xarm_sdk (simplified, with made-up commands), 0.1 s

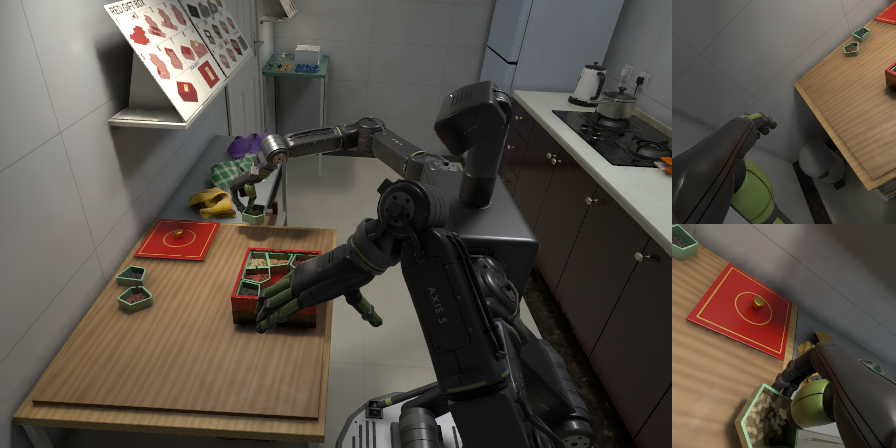R 565 -361 101, -6 1 -100, 97 -24 -6, 0, tips 15 40 124, 23 53 125, 6 53 125, -10 40 61, -21 40 55. L 302 329 343, -1 1 -100, -100 0 1, 96, tips 15 30 113, 21 -123 113, 4 -124 114, -12 -124 110, -29 -119 91. Base. Camera 282 786 798, 1 -84 -54, -100 -4 4
right.set_servo_cartesian([564.7, -360.8, 101.0, -176.4, 0.1, 76.1])
right.set_gripper_position(0)
right.move_thumb(14.8, 39.9, 123.9)
right.move_index(23.2, 53.1, 125.3)
right.move_middle(6.4, 53.5, 124.6)
right.move_ring(-9.6, 40.1, 60.6)
right.move_little(-20.8, 40.0, 54.5)
left.set_servo_cartesian([301.8, 328.5, 342.9, 179.4, 0.5, -90.0])
left.set_gripper_position(850)
left.move_thumb(15.1, 30.1, 112.9)
left.move_index(21.1, -123.1, 112.8)
left.move_middle(4.0, -123.5, 113.9)
left.move_ring(-12.3, -123.8, 110.5)
left.move_little(-28.7, -118.8, 90.6)
base.move(0.0, 0.0, 0.0)

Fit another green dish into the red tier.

right.set_servo_cartesian([551.1, -331.6, 130.7, -176.3, 0.2, 91.7])
right.move_thumb(16.6, 54.1, 118.2)
right.move_index(21.6, 45.5, 122.4)
right.move_middle(5.8, 46.7, 121.4)
right.move_ring(-9.6, 40.1, 58.5)
right.move_little(-20.8, 40.0, 52.8)
left.set_servo_cartesian([302.1, 328.5, 342.8, 179.4, 0.5, -90.0])
left.move_thumb(15.2, 30.3, 112.8)
left.move_index(21.5, -123.0, 113.0)
left.move_middle(3.9, -123.4, 114.5)
left.move_ring(-12.8, -124.3, 110.8)
left.move_little(-29.0, -120.3, 89.8)
base.move(0.0, -0.1, 0.0)
